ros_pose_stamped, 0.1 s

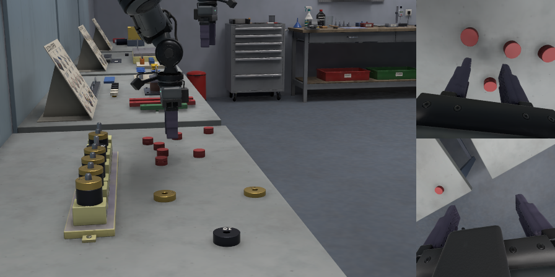R 348 -535 272, 0 0 -100, 0 -100 0, 94. L 337 9 78, 0 0 -100, 33 -94 0, 46. Base. Camera -71 1508 415, 20 -95 -22, -98 -20 -1
right_pose: {position: {x: 0.3483, y: -0.5351, z: 0.2716}, orientation: {x: 1.000, y: 0.000, z: 0.000, w: 0.000}}
right_gripper: {position: 0.0940}
left_pose: {position: {x: 0.3374, y: 0.0094, z: 0.0778}, orientation: {x: -0.986, y: -0.169, z: 0.000, w: 0.001}}
left_gripper: {position: 0.0460}
base: {forward: 0.0000, left: 0.0000, turn_left: 0.000}

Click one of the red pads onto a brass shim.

right_pose: {position: {x: 0.3482, y: -0.5354, z: 0.2716}, orientation: {x: 1.000, y: 0.000, z: 0.000, w: 0.000}}
left_pose: {position: {x: 0.3023, y: -0.0189, z: 0.0628}, orientation: {x: -0.986, y: -0.169, z: 0.001, w: 0.000}}
base: {forward: 0.0000, left: 0.0001, turn_left: 0.000}
